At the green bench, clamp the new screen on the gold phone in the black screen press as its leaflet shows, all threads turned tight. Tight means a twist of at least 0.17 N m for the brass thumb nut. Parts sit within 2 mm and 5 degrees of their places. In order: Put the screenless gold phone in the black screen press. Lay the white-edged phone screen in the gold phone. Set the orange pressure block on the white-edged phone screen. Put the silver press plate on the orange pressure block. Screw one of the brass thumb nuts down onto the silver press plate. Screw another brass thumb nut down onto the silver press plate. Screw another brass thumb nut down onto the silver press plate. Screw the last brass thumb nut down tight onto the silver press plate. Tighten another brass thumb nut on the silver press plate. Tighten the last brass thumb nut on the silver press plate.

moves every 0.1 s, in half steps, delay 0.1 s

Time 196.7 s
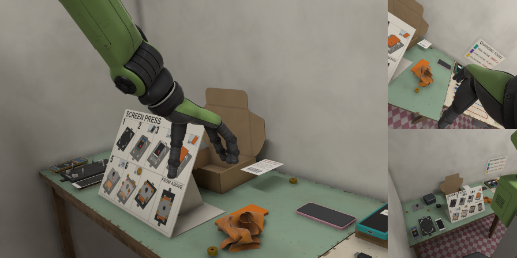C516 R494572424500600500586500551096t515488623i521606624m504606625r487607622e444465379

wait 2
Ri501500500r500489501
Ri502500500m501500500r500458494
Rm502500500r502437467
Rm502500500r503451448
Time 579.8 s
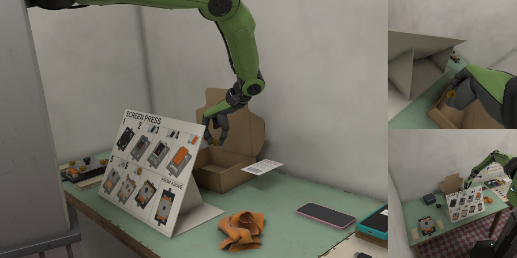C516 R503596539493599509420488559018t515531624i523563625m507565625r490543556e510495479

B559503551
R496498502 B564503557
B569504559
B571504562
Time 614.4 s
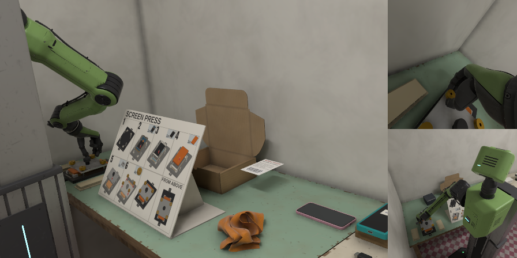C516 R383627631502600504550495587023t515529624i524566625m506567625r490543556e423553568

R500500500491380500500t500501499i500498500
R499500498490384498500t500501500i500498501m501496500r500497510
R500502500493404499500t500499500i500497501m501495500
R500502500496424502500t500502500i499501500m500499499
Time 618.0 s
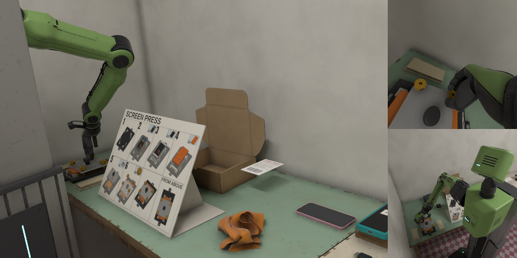C516 R382627631500600500450500587020t517530624i524565625m506566625r490540565e434526580

R503502503497558499500t500525490i499490496m500488494r500500497
R503500501503608501500t500524491i499491497m499488495r500500497
R503500501507618501500t500522492m499488496r500500497
R503500501509620500500m499489496
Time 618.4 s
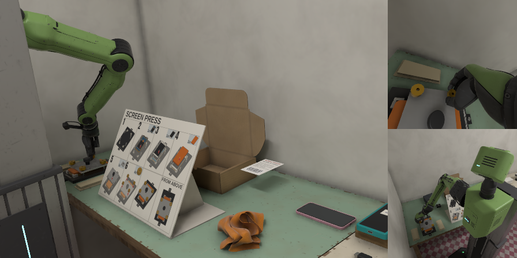C516 R382628631499600501498499600016t517533623i524563624m506565624r490541561e434534575

R503500501507618497500t500520493i498492498m500490496r500501497
R501500502505618496500t500517494i498492498m500490496
R502500504503618497500t501515495i498492498m500491496r500501498
R503498503506620493500t501512496i498492498m500491497r500501498
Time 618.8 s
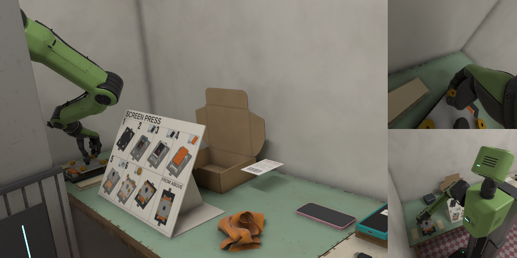C516 R382627631502600504565495576016t515534623i524564625m506566625r490541558e423553568

R504498500505604491500t501509497i499494498m500492497
R506496499500526496500t500503499i500498499m500497499r500500501
R510496498496440502500t500499500i500500499m500500499
R512496497495392504500t500497501i500501500m500501500r500499501
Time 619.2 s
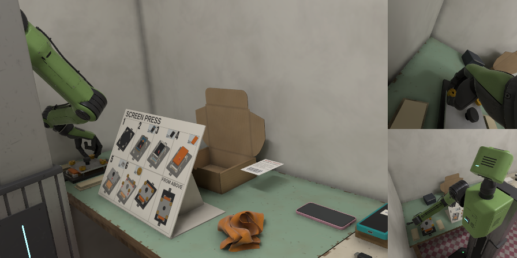C516 R382627632505600504586493550019t516533623i524566625m506568625r490542558e412562569

R510496498496380502500
R504500500496378502500m500501500
R501502502495378502500t499502499m500498500
R501502502491380500500i500499500
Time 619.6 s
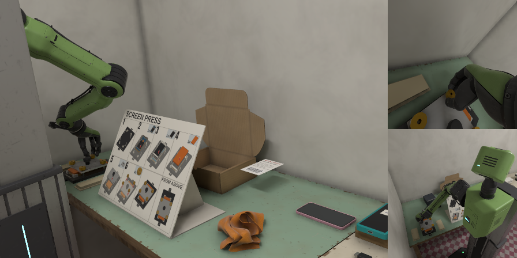C516 R383627632501600503521497598023t516530624i524567625m506568625r490541558e431541571

R503500501490380498500t499499500i499496500m501496500r500499508
R501502502493380499500t500501500i499499500m501499499
R501500502498394501500t500512497i499496499m500495498r500500504
R500500500501472502500t502522493i499491497m499491496r500501498
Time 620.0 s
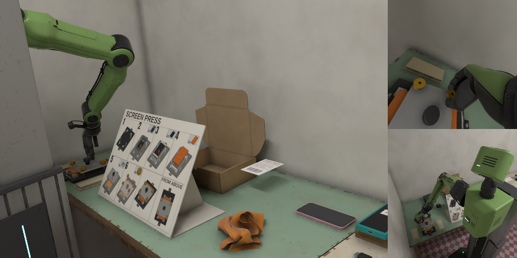C516 R383627632501600499451501587021t516530624i523565625m507566625r490540565e434526581

R500498500500558500500t502526490i499489496m499489495r500500497
R499496498503606501500t501524491i499491497m500491496r500500497
R500498500507616501500i498490497r500500497
R500496500509618500500t501520493i498490497m500491497
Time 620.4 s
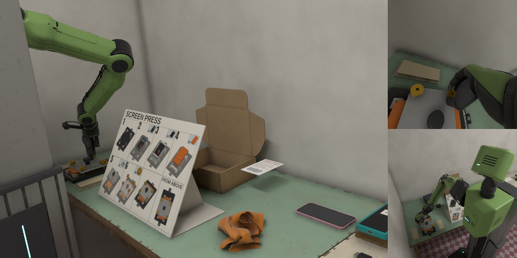C516 R383627631500600500488500599016t516533623i524563625m506564624r490541561e434529577

R500496500508616499500t502519493i498492497r500501497
R498496501505618496500t502517494m500492497
R500496500504618494500t502515495i499493498m500493497r500501497
R501496502506618493500t502513496i499494498r500501498
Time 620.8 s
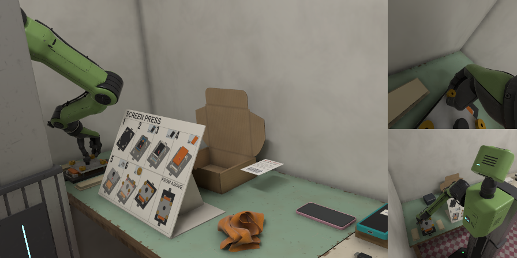C516 R382627631502600504566496575017t515533623i524564625m506565625r490542558e423552568

R500494500508608492500
R499494498505570491500t502512497r500501499
R502494499502528495500i498491498m499491497
Ri498490497m499489496
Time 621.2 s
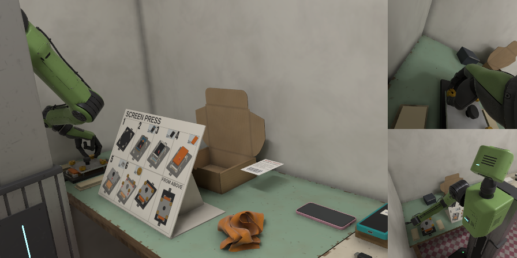C516 R381627632509600504597491523017t515535623i524566625m507567625r490543556e404565571

hold
R505496498499492498500t501508497i499493498m500493497
R506494499496452502500t500503499i500498499m500498499
R506494499495410504500t499500500i500501500m500502500
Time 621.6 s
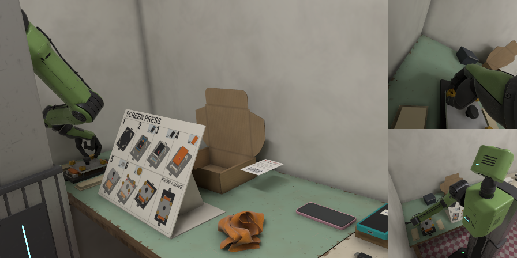C516 R382627632508600504596491526017t516534624i524566625m506566625r490543555e403565572

R506494499495386504500t499499500i500503500m500503500
R506498499496382502500t499499499m500503500
R506502499496380500500t499500499i500501500m500501500
R504502500494378501500m500499500
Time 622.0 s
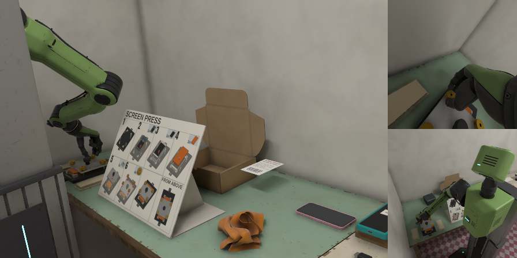C516 R382626632502600504550495586024t516530624i524568625m506569625r490543555e423553568

R503502501492380501500t499502500
R503502501489380500500t499498500i500496500m501496500r500497511
R501504502493380499500m501495500
R501502502497394499500t499499500i500498500m500498500
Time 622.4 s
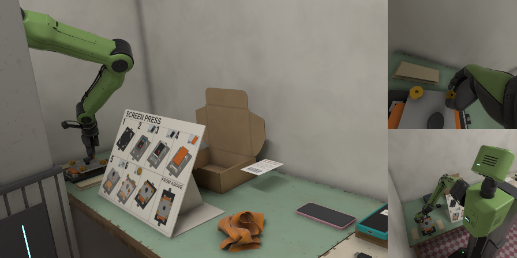C516 R382627632500600500469500595023t515528624i524566625m506566625r490541562e434529578

R501500502500474500500t500508499i499498500m500498499r500500501
R502498499500560500500t502520495i498493498m499493497r500500497
R500494496503608501500t503530489i498488496m499489495
R500496496507616501500t504526490i499490496r500500497
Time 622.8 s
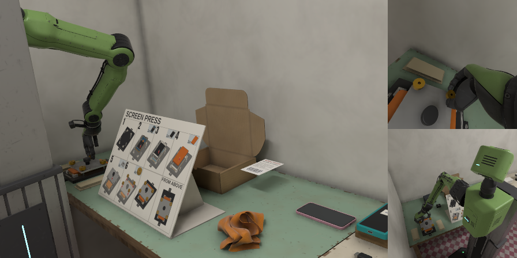C516 R383627632500600499467501594018t514531624i523563625m506563624r490540564e434525581

R497498499509618500500t503522492i499489496m500490496r500500497
R498496501508620499500t503518494i498490497m500491497
R496496502505620498500t503516495i498491497m500492497r500500497
R496496502505620496500t503514496i498494498m500494498r500501497
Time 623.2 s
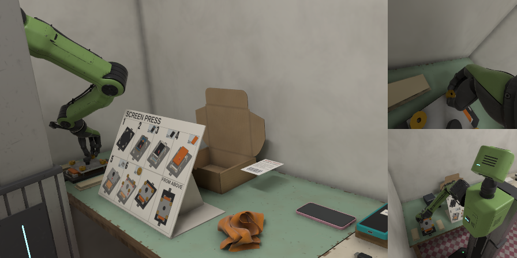C516 R383627631501600504548496588017t514532624i524563625m506563625r490540561e428546569

R496494502506620493500t503511497i499495498m500495498
R496494502506604493500t502508498i499496499m500496499
R500496500501526497500t501503499i500498499m500498499r500499501
R504500498497442503500t501499500i500501500m500499499
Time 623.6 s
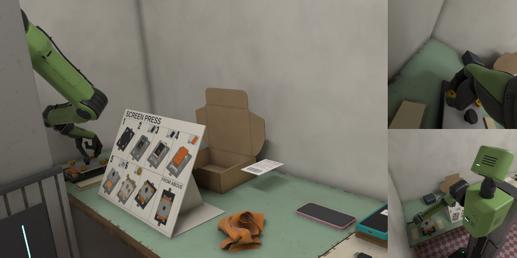C516 R382627632508600504594491532018t513533623i524564625m506566626r490541558e407564570

R507500497495392504500t501497500i500501500m500500499
R505502498495382502500t500497500i500502500m500501499
R504502498496382502500
R500502500495382502500
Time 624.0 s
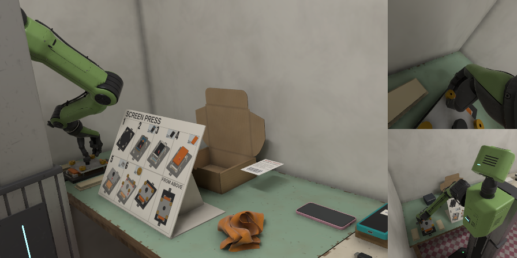C516 R383627632502600504549495587023t514528624i524566625m506566624r490540559e423553568

R500502500492382501500
R500502500491382500500t501503501i500497501m501498501r500500507
R501502502496382500500m501497501
R502500504500398500500t501501500i499500500m501500500
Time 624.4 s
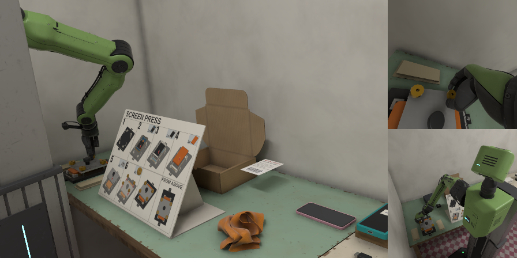C516 R382627631501600500467500595022t514529624i524565626m506566625r490540563e434530577

R503500503500476500500t501510497i499497498m500497498r500501500
R503500501498562501500t501518494i499494497m499494497r500500497
R499498498501610502500t501516495r500500497
R499498498507618501500t503518494i499493498m500493497r500500497
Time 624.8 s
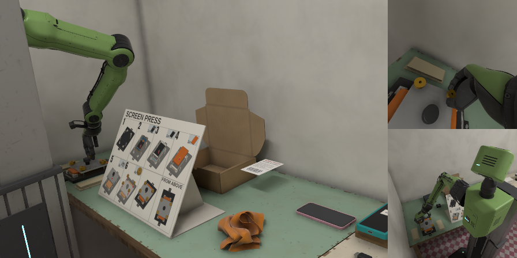C516 R383627631500600499466501594018t514532624i523564624m506565624r490540564e434525580

R500498500509620500500r500500497
R498498501508618499500t506515495m500492497
R498496501505618498500t506512497m499493498r500501497
R498496501505618496500t505514496m499492498
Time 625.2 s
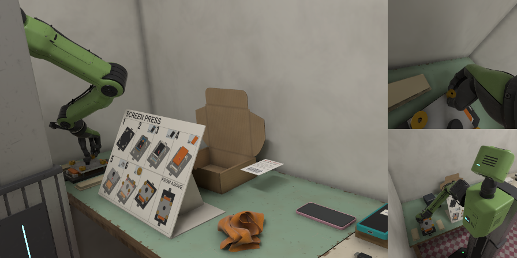C516 R382627631501600504548496588017t513532623i524564625m507565624r490540560e428547569

R498496501506618493500t505516495i498491498m499491497r500501497
R498496501507610490500
R500496500506572493500t505514495r500501498
R502496499t505511496i499491497m500492496
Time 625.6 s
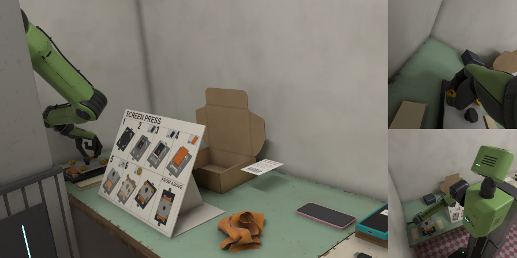C516 R382627632508600504596491528017t514534623i524565626m505565625r490542557e407564570

R504496498501506497500t505509498i499492498m500492497r500501499
Rt504508498i498491497
Rt504510497m500493497
Rt503507498i499494498m500495498
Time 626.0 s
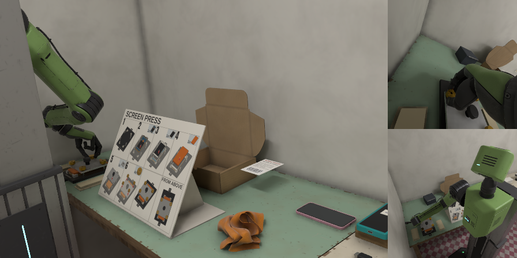C516 R382627632509599504597490522017t515533624i524565625m506565625r490543556e403566572

Rt501503499i500498499m500498499
Rt500499500i500501500m500501500
Rt500498500i500502500m500502500
Rt500497500i500503500m500503500
R500498500
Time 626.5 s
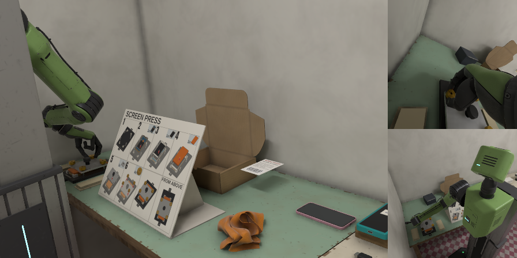C516 R382627631509599504597490522023t515530624i524567625m506567625r490543556e403566572

Rt500498500m500501500r500499501
Rt500498500r500499505
R500500500500492500500t500497501r500497506
R502502499497454503500m501500500r500498506
R504504500493414505500r500499505
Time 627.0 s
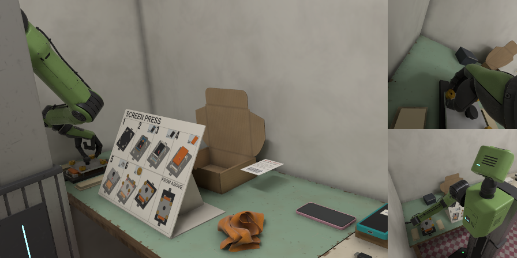C516 R382627632509599504597490524027t515527624i524569625m506568625r490541560e404565572

R505502498493390505500
R504502498495386504500
R502502499496384502500t500499500
R500500500495384502500
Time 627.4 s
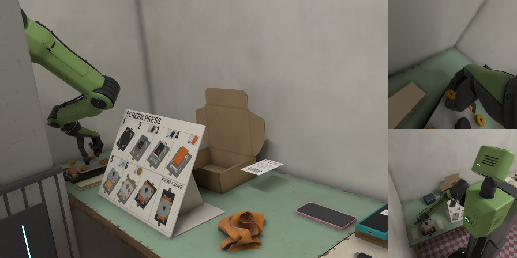C516 R383627632503600504560495580028t515526625i524569625m507568625r490540565e422553568

R499500498492384501500
R500500500491384500500
R499502503494384501500r500500501
R498500501498392501500t500505500i499496500m500496500
